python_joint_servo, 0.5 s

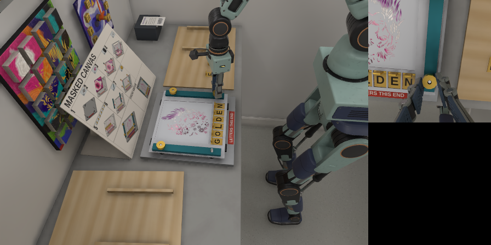R joints 6 31 8 120 -8 30 -12, 444 5 75, -1 0 -100, 34 -94 -1, 27. Torso joints 426. Base. Camera 429 731 799, 13 -61 -78, -99 -13 -6
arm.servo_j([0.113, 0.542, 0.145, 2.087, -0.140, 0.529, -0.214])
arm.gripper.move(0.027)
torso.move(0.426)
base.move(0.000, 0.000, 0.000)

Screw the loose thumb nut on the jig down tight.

arm.servo_j([-0.118, 0.541, -0.125, 2.083, 0.135, 0.534, 0.609])
arm.gripper.move(0.018)
